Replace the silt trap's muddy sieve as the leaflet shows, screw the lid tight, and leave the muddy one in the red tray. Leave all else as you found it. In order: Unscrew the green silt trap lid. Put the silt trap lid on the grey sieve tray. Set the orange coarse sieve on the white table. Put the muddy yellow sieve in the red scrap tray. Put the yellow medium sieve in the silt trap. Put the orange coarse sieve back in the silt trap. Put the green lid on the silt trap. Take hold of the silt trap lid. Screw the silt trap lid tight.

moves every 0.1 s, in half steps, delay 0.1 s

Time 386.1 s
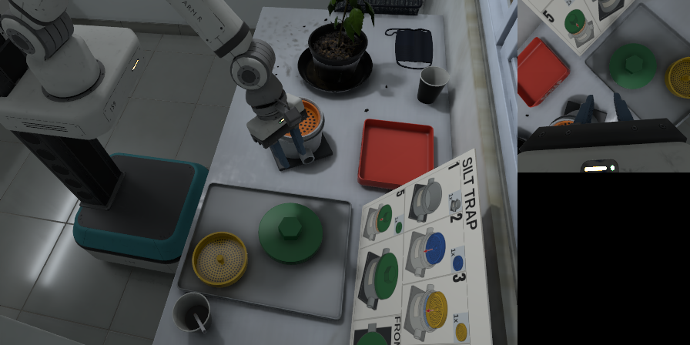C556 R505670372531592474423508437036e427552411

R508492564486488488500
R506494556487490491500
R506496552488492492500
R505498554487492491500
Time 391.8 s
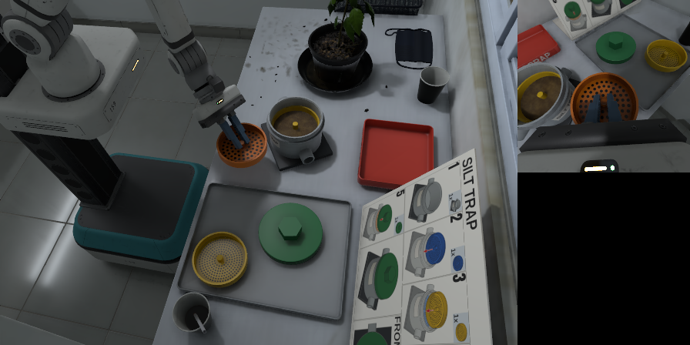C556 R476685389546572447425500434012e431552424

R497538501
R500516500
R500504500
hold
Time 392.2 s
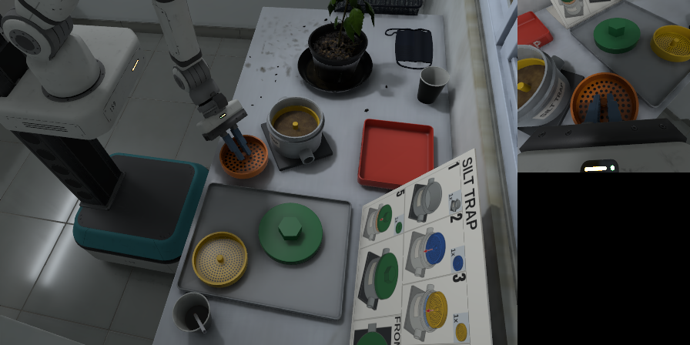C556 R476694389546572447425500434012e439560422

hold
R500512500500502500500
R500524500
R500528500
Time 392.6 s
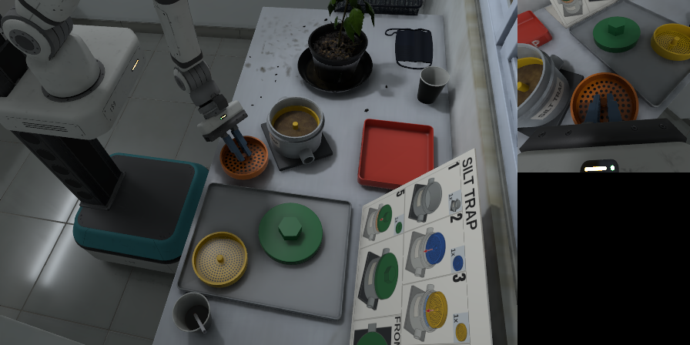C556 R475696389545572447424500435012e439561422

R500524500498500499522
R498514499
R500506500
hold
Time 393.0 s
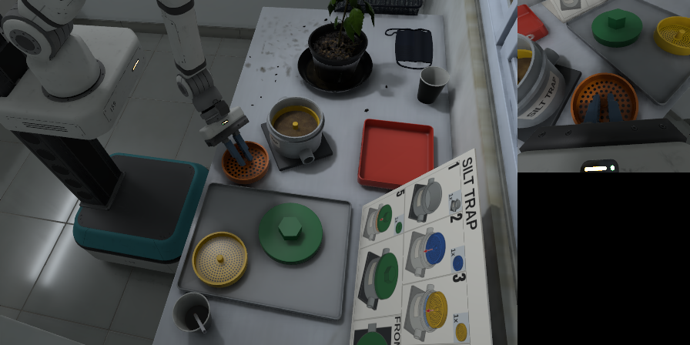C556 R476700389546571447424500435018e443566422

hold
hold
R500496500
R500486500
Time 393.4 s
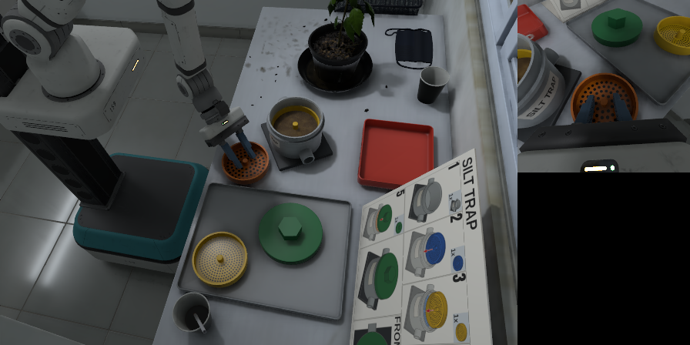C556 R476701389546571447424500435034e444566422

R500470500
R504444502502500501500
R510422507504498502503
R524410514504494502500
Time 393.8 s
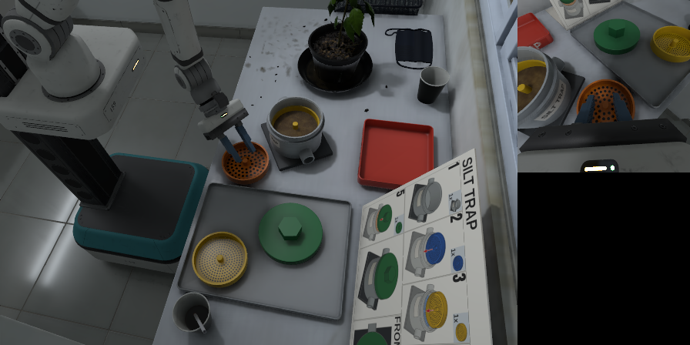C556 R476692389545572447424500435034e438560423

R542408523503492504500
R562418533504488504500
R578434541504486504500
R589454546504484504500
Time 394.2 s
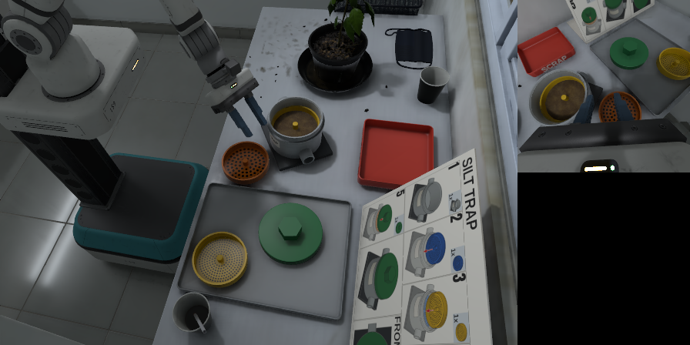C556 R486673395547574453429500429037e423546428

R593474550504484502500
R586496547504486502500
R573512538503488504500
R543522521
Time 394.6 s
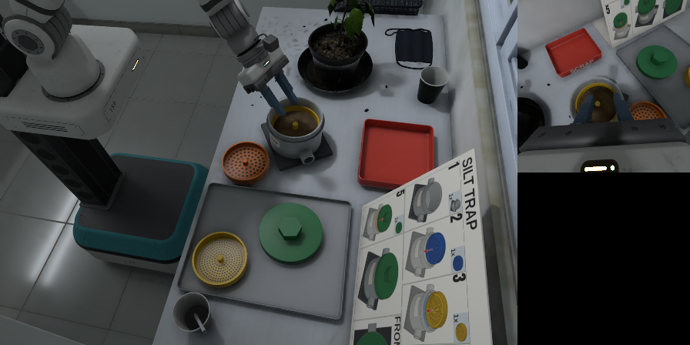C556 R505669405550577460437500422037e425546433

R516524508
R500516500
hold
hold
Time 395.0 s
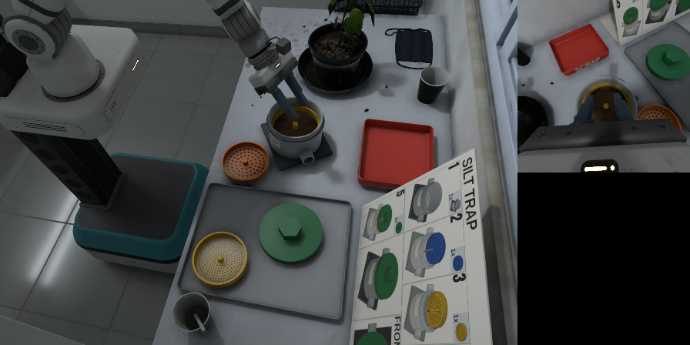C556 R509673407550577461438500421037e430550434

hold
R500508500502498501500
R500520500
R498538499
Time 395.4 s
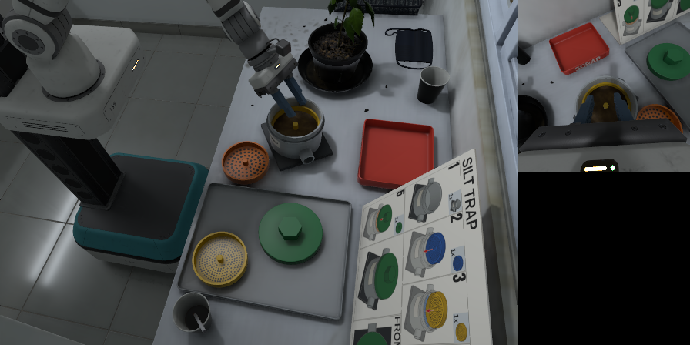C556 R509675407550578462439500421037e430550434

R498552499
R498552499
R500544500
R500530500
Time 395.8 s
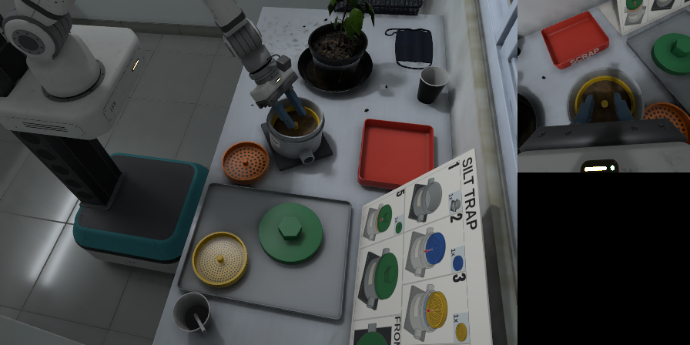C556 R509685407550578462439500421037e436556433

R499520502
R497510501
R498504499
hold
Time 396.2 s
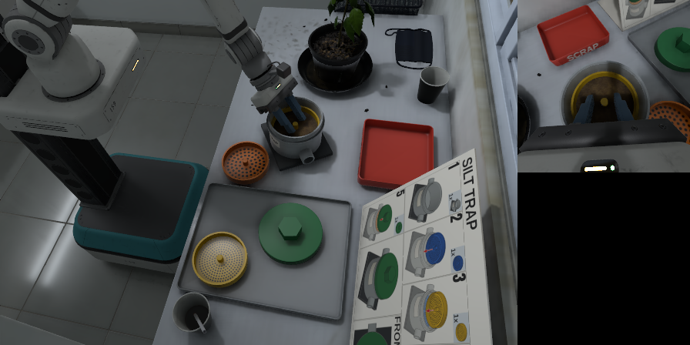C556 R509689407550578462439500421037e440560433

R500500500500500500463
hold
hold
R500498500
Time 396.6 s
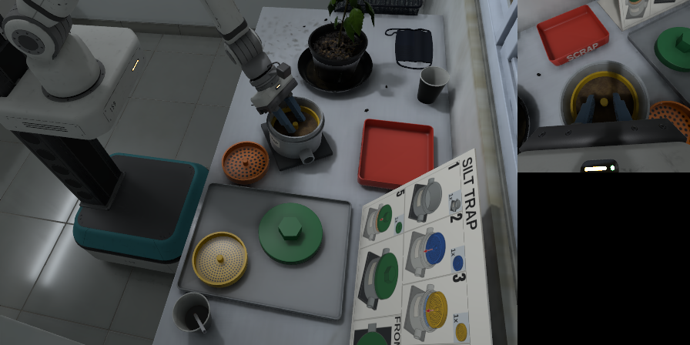C556 R509689407550578462439500421029e440560433

hold
hold
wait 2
R500498500
R500486500
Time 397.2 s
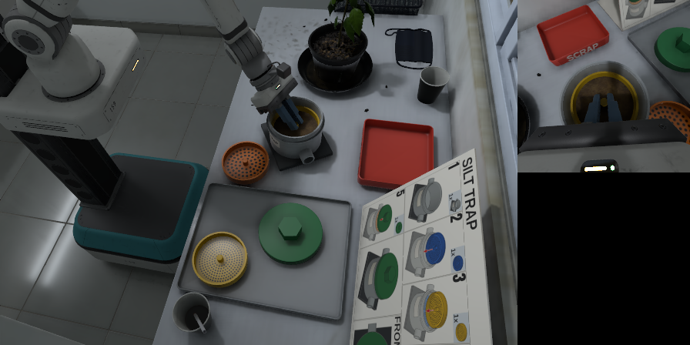C556 R509689407550578462439500421012e440560433

R500470500
R500450500
R500436500
R504436500
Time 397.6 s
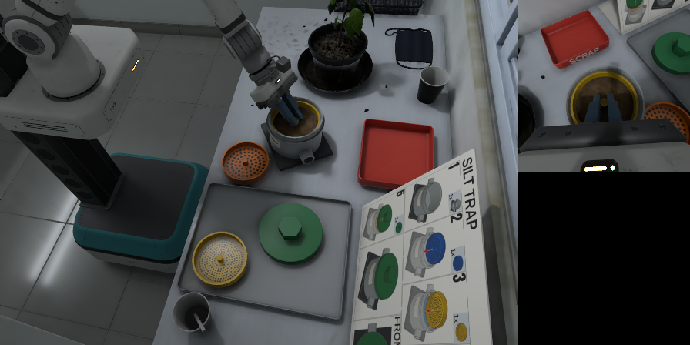C556 R509683407550578462439500421012e436556433

R513446495
R543462485
R574478476
R595492471500502500500
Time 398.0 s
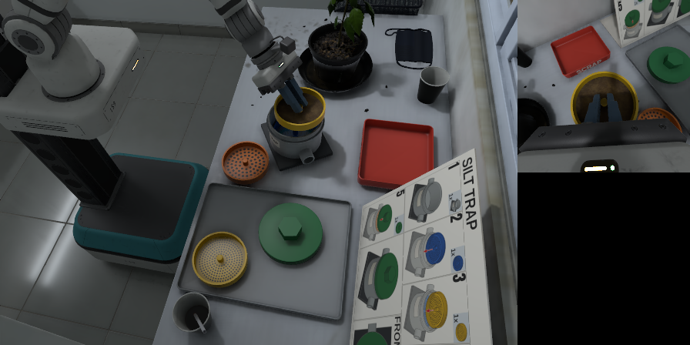C556 R513671406550578462439500421012e430550433

R605496467
R608500466499502497500
R608506466
R606514465
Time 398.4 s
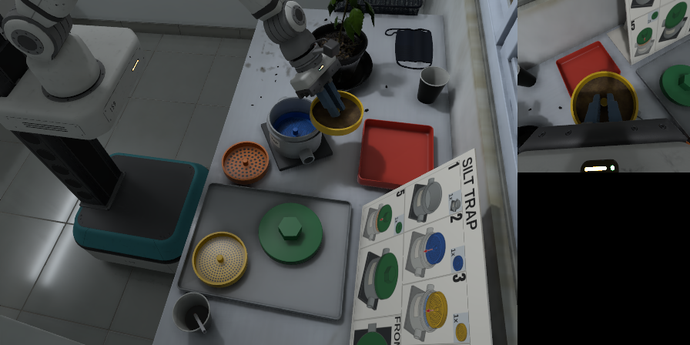C556 R535670399549578461438500422012e440560430

R606520465
R604528466498502499500
R597538470
R579554475
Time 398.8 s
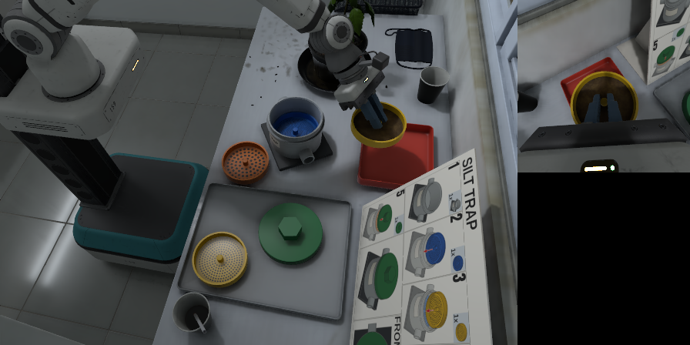C556 R557675392549578460437500422012e452578426

R556562481
R529554490
R511538496
R500518500
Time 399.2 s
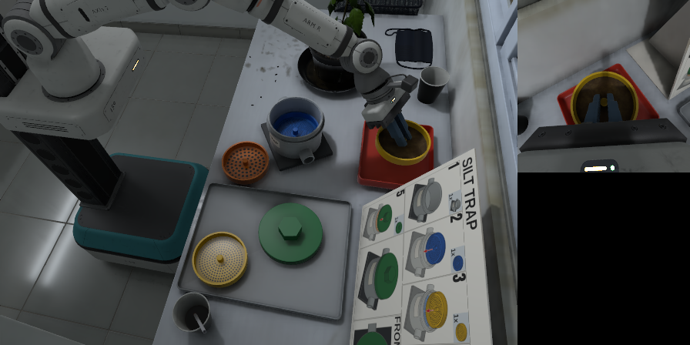C556 R570687388549578460437500422012e460598424

hold
hold
hold
R497510501
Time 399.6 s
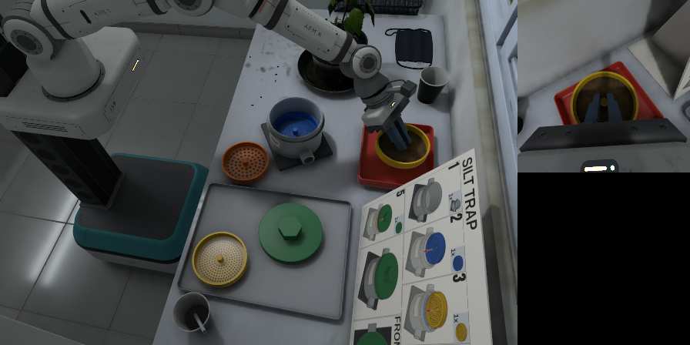C556 R570689388549577460437500422012e461600424

R495522502502502501500
R494538504
R495544506
R496538504
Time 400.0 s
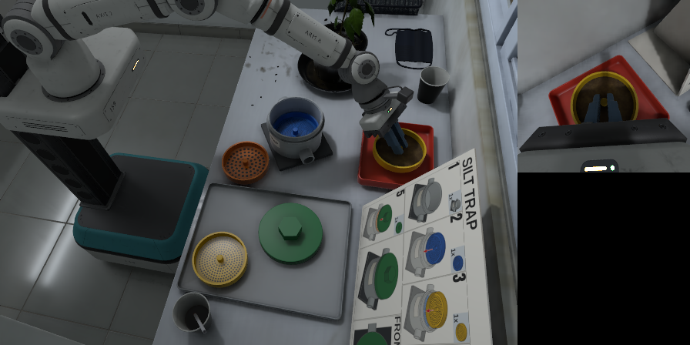C556 R570695388549578460436500423012e461603424

R497524501500500500522
R498510499
hold
hold
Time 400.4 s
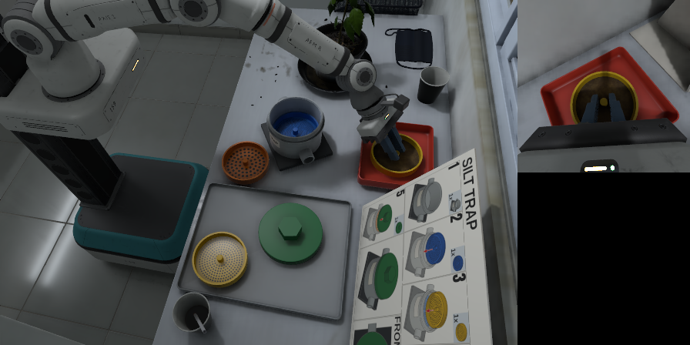C556 R569700388549578460436500423024e462606424

hold
R500500500
R500498500
R500486500
R496472498
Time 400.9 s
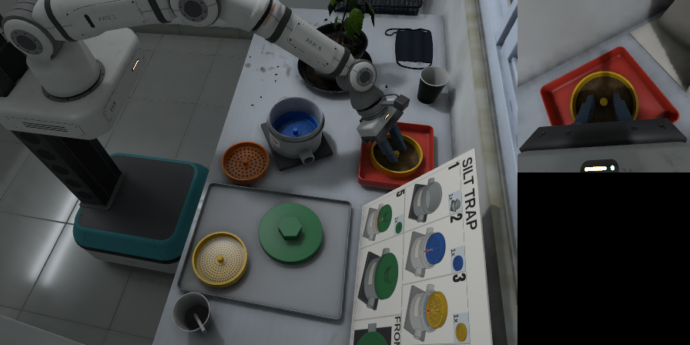C556 R569700388549578460436500423034e462606424

R482456491
R466448479500504500500
R438452463500508500500
R416466449500510500500
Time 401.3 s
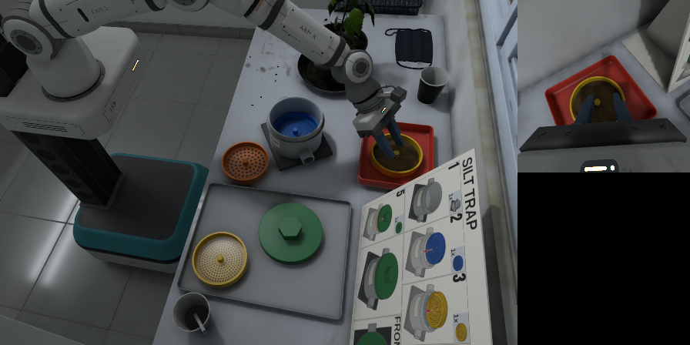C556 R566691386548578460436500424034e460597423

R403476443500512500500
R399482442500514500500
R399488442500514500500
R400490440500514500500
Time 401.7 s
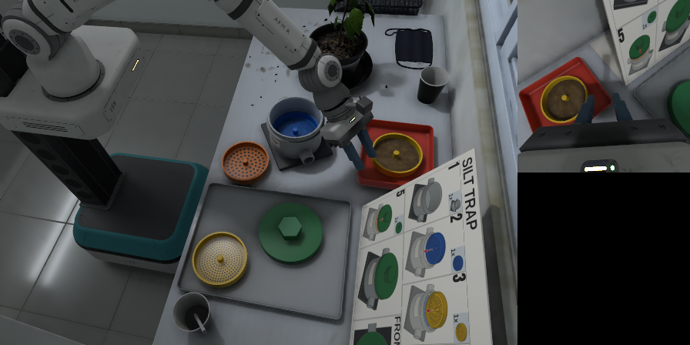C556 R543685373545577455428501430034e451580418

R399492439499516502500
R398492441499516502500
R399494442500516500500
R399496442500516500500
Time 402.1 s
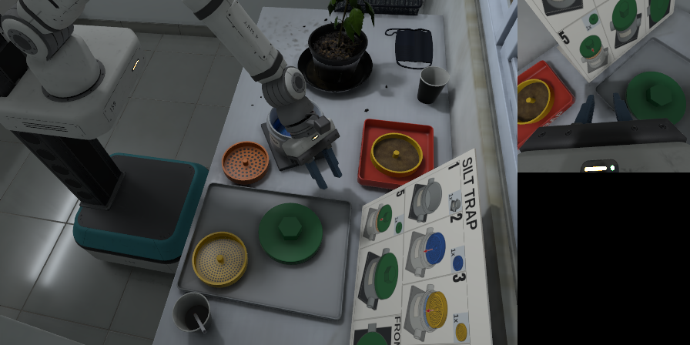C556 R522683360540577450421501438034e443569411

R399498442501518503500
R398498441501518503500
R399498439500520500500
R398500441500520500500
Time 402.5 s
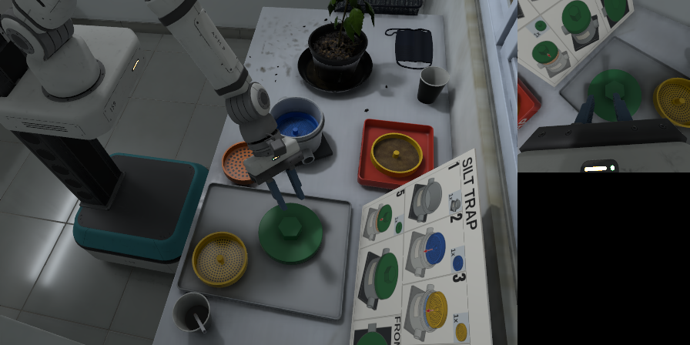C556 R500683347533578446414501449034e434562404

R399502442499520502500
R399504442499520502500
R399504442500522500500
R401508442500522500500
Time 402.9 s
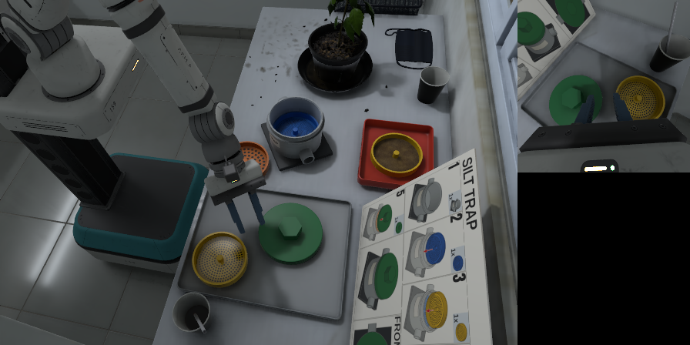C556 R478684334524578442407501462034e426559397

R415512451499518502500
R434514463499514502500
R461520479
R486522493500504500500
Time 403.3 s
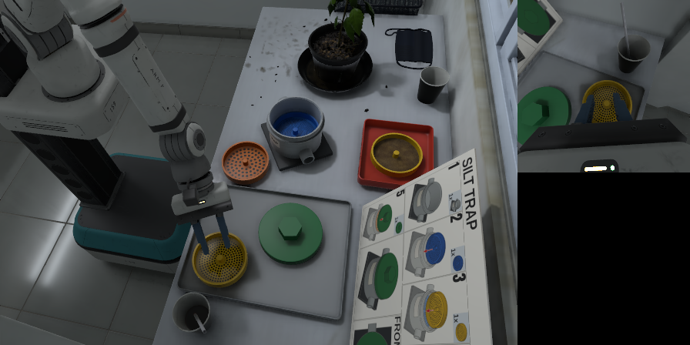C556 R461686325517578439403501474034e420558390

R498516499
hold
hold
R503512499
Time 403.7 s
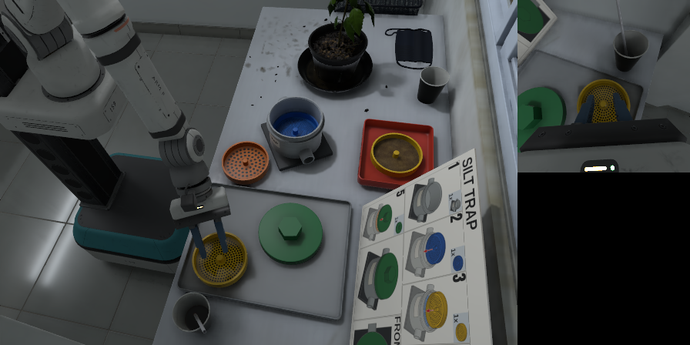C556 R461689324516578439403501475034e421560388

R505526498497498501500
R507540499
R506544501
R502540501
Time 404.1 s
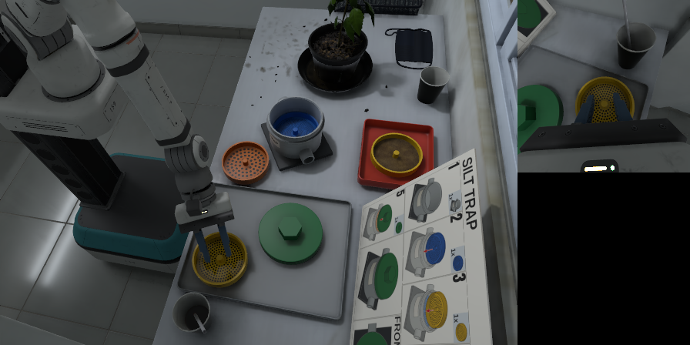C556 R462695324516577438403500474034e424564386

R500526500
R500512500
hold
hold
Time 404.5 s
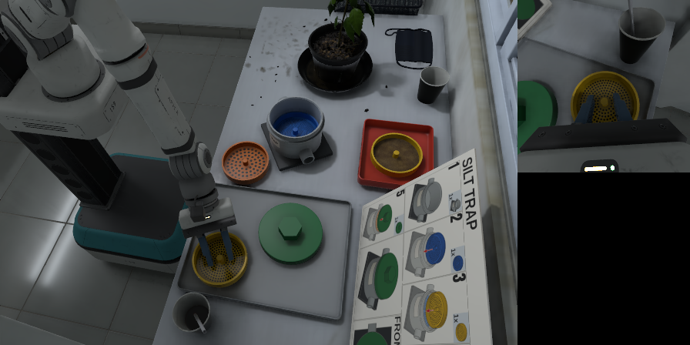C556 R462700324517577438403500474034e426569384

R500498500500500500466
hold
hold
hold
hold
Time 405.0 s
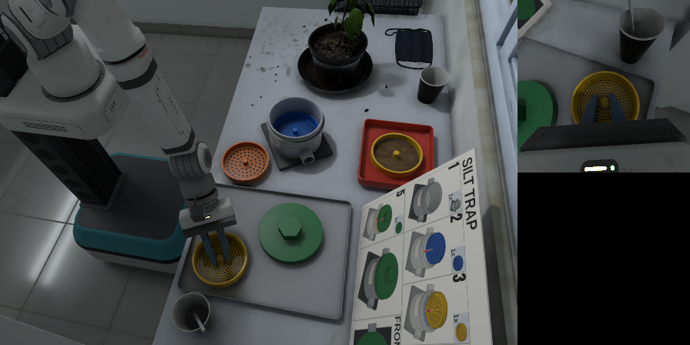C556 R462700324517577438403500474015e426569384

hold
R500498500
R500488500
R499474502
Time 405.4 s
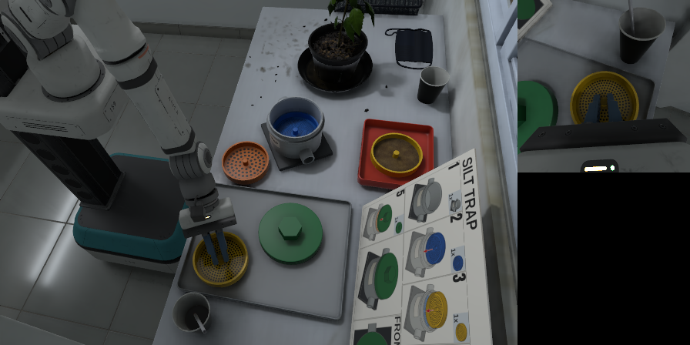C556 R462700324516577438403500474012e426569384

R503452508500498500500
R511432519500494500500
R523424540502492501500
R535428560500488500500
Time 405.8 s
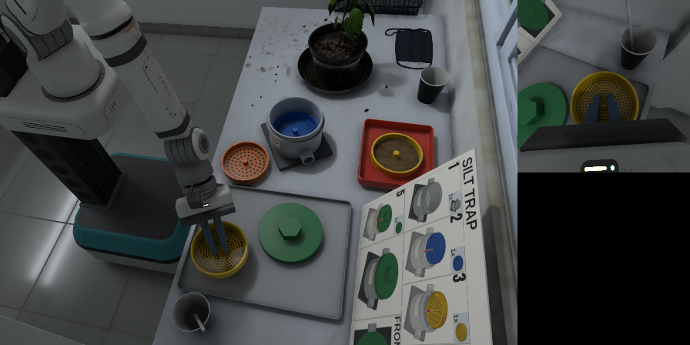C556 R464688327518577439404500471012e423562388

R542438572500484500500
R546450578500482500500
R550460585500480500500
R551468587500480500500
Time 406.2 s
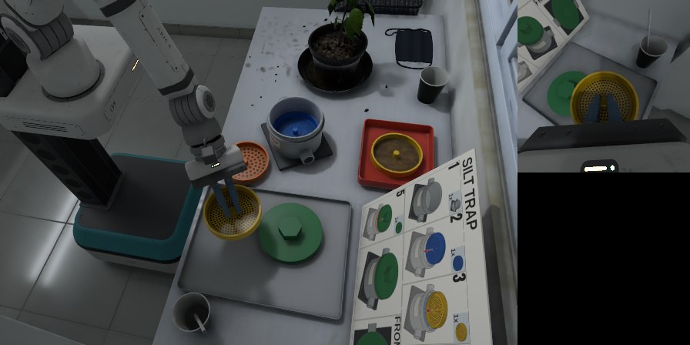C556 R473676343525577441408500460012e420551401

R551474590500480500500
R553478591500478500500
R552482593502478501500
R552484593503478499500
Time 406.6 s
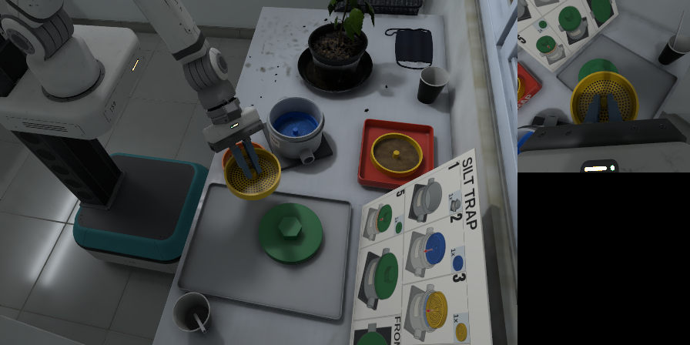C556 R484671363534577446416499446012e420547413

R552488593501478498500
R552492593500478500500
R554494594500478500500
R552498595500478500500
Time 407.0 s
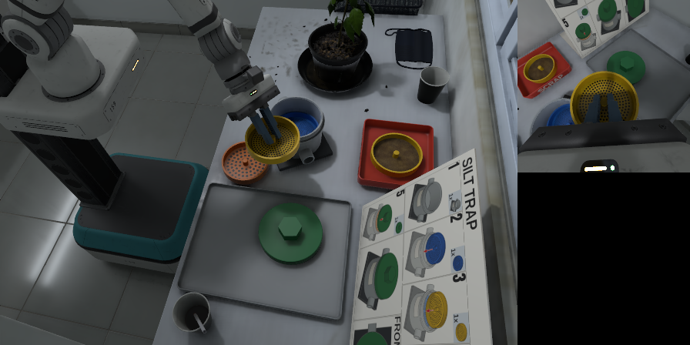C556 R496668383542577452425499433012e422545423

R551502592501478498500
R549506586503480499500
R538514568502484501500
R524520545500490500500
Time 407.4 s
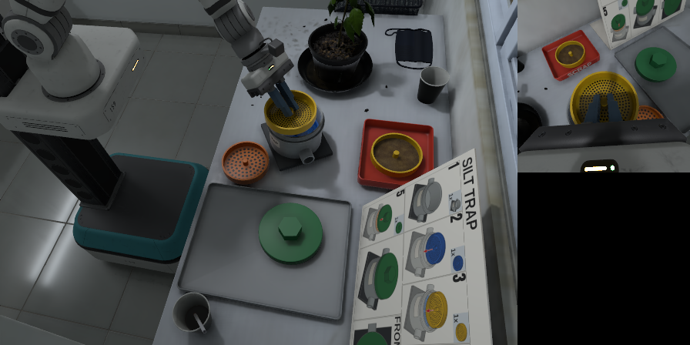C556 R506669403549577459436500423012e426547431

R512524521500494500500
R504522506
R500514500
hold
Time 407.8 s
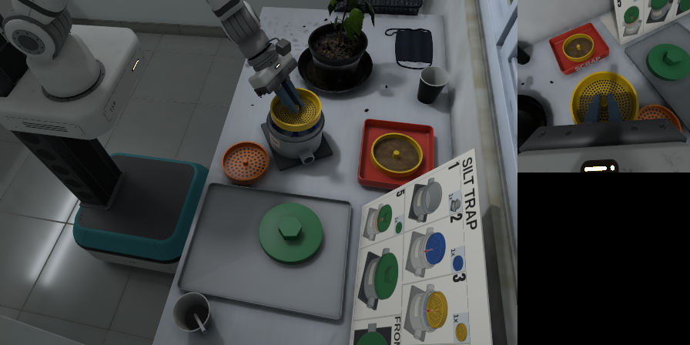C556 R509674407550577461439500421012e430550434

hold
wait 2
R500504500
R499510497
R499516497
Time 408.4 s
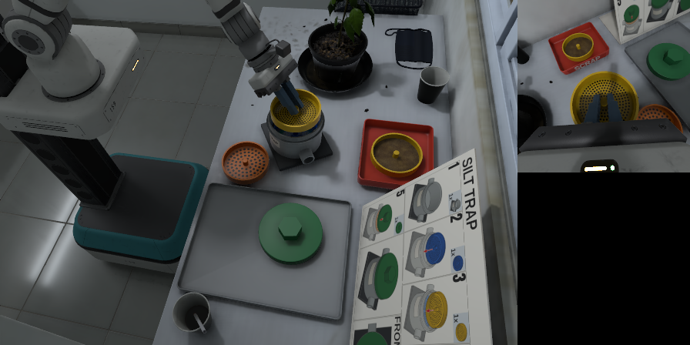C556 R509675407550577461439500421012e431551434

R500520500501502498500
R499526502
R499534502500500500500
R500540500
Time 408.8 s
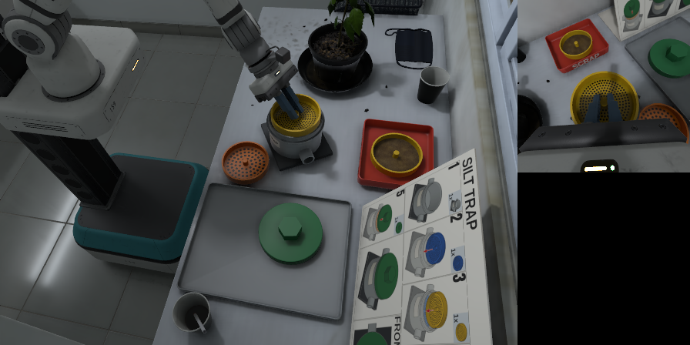C556 R509679407550577461439500421012e434554433

R500542500
R498534499
R498522499
R498510499
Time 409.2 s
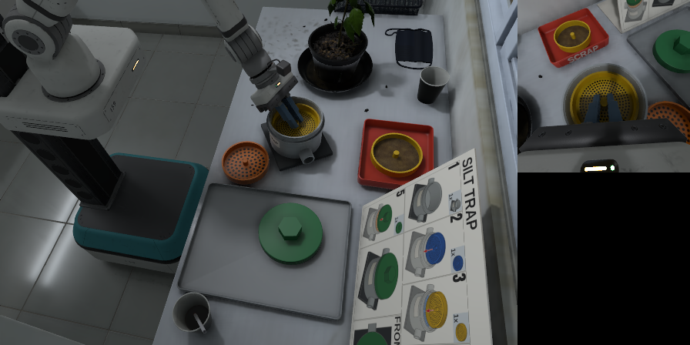C556 R509688407550577461439500421012e439559433

R500502500
hold
hold
R500500500500500500521
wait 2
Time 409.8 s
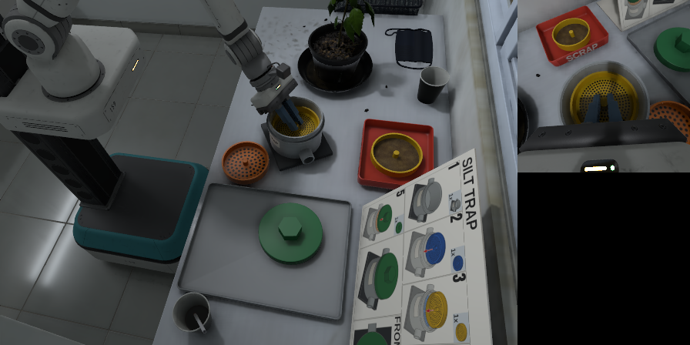C556 R509689407550577461439500421012e440560433

hold
hold
hold
R500492500
